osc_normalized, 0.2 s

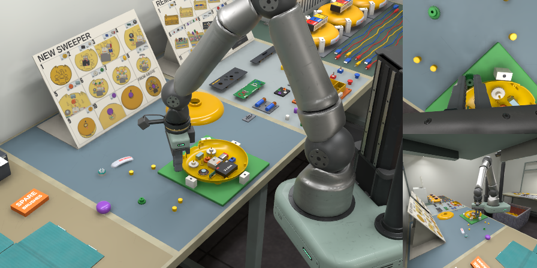R 326 -271 70, 0 0 -100, -17 -99 0, 11. Base. Camera 764 989 1112, -30 -76 -58, -93 37 0

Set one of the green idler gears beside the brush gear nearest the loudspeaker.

[-0.246, -0.114, 0.004, 0.005, 0.010, 0.036, 0.99, 0.000, 0.000, 0.000]
